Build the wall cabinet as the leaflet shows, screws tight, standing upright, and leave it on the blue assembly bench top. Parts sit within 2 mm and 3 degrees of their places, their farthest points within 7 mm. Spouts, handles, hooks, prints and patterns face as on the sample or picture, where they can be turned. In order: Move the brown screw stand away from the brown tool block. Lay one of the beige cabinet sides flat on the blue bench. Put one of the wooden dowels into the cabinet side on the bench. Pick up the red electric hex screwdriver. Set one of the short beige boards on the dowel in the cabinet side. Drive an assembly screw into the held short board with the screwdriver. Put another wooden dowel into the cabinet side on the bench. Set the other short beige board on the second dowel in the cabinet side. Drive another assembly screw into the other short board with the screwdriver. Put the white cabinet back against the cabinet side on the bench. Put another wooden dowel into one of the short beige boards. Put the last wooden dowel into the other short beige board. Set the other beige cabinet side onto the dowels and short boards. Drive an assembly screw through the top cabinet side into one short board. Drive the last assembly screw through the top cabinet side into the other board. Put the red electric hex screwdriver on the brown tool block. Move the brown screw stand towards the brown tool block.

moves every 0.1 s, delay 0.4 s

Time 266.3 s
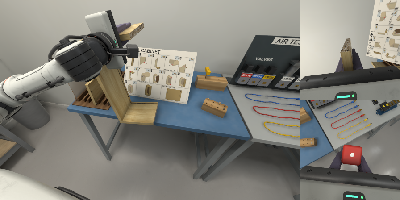C542 R635560292538587532565500424042e633529204 L479524370522499598523597496016e398555306

L450523510495500482500
L456530509495499481500e487463461
L474540504494499479500
L495549500494499477500
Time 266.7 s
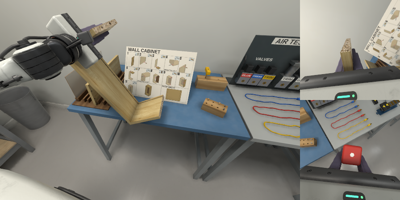C542 R635560292538587532565500424042e633529204 L455528375521499598555583489016e375546283

L512552497495499478500
L522550495496500481500
L523549495496500483500
L520551495496501483500
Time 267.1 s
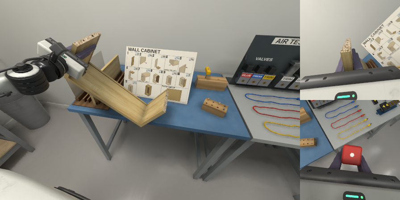C542 R635560292538587532565500424042e633529204 L440543378521498598579559484016e368530266

L512553497495503484500
L501551499495503485500
L492544501496501488500
L489536501497500490500
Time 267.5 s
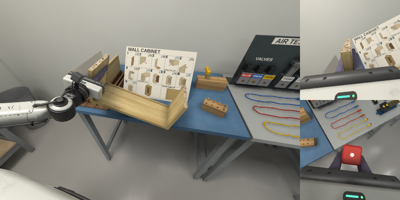C542 R635560292538587532565500424042e633529204 L449567377518498598594530484016e372544276

L490524501498500494500
L494514501499500497500
L498505500
hold
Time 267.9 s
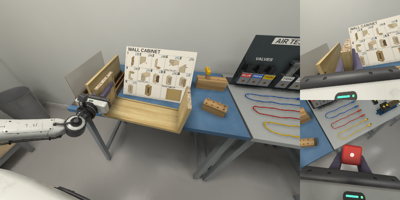C542 R635560292538587532565500424042e633529204 L449589377520499598598506480016e375555280

L500499499500500501500
hold
hold
hold
